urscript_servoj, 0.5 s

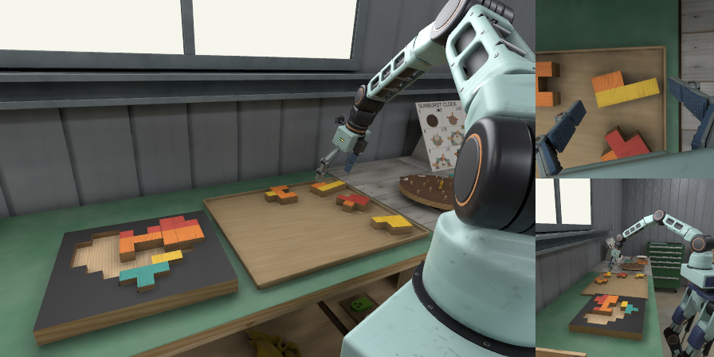R joints 59 60 28 70 -15 40 -36, 575 -433 66, 34 -1 -94, -1 -100 1, 135. Torso joints 414. Camera -15 362 438, 70 -60 -37, -64 -77 3
servoj([1.0280, 1.0430, 0.4811, 1.2141, -0.2574, 0.6950, -0.6327])
rq_move(5)
set_torso([0.414])

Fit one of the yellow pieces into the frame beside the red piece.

servoj([1.0171, 1.0887, 0.4691, 1.1949, -0.2647, 0.6745, -0.6423])
